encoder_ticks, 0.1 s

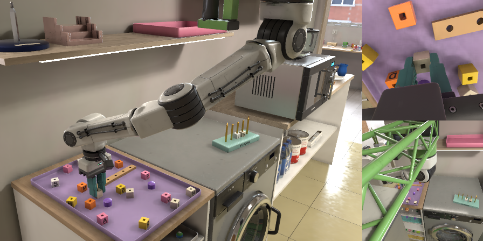R joints -82 67 101 59 -75 -69 14, 709 398 30, 0 0 -100, 8 -100 0, 23. Torso joints 579. Base. Camera -88 896 624, 62 -70 -35, -74 -67 3
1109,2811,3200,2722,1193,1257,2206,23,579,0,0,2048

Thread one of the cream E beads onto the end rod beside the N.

1096,2845,3206,2772,1175,1237,2184,14,579,0,0,2048
